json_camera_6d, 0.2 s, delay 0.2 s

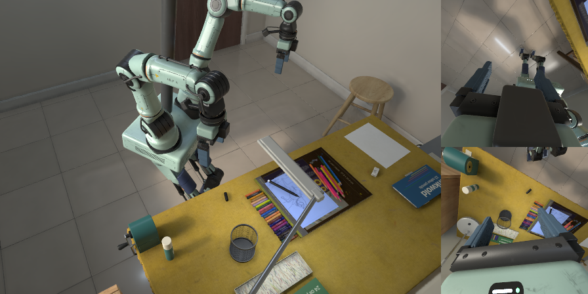R -25 8 903, -2 68 73, 40 -66 63, 94. L 262 -352 1306, -2 68 73, -40 66 -63, 94. Camera 1015, 2 -68 -73
{"right": {"position": [-0.025, 0.008, 0.903], "rotation": [-0.915, -0.310, 0.259, 0.403, -0.663, 0.630], "gripper": 0.094}, "left": {"position": [0.262, -0.352, 1.306], "rotation": [0.915, 0.310, -0.259, -0.403, 0.663, -0.630], "gripper": 0.094}}

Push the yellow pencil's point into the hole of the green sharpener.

{"right": {"position": [-0.025, 0.008, 0.903], "rotation": [-0.915, -0.310, 0.259, 0.403, -0.663, 0.630], "gripper": 0.094}, "left": {"position": [0.266, -0.342, 1.305], "rotation": [0.908, 0.304, -0.288, -0.419, 0.653, -0.631], "gripper": 0.039}}
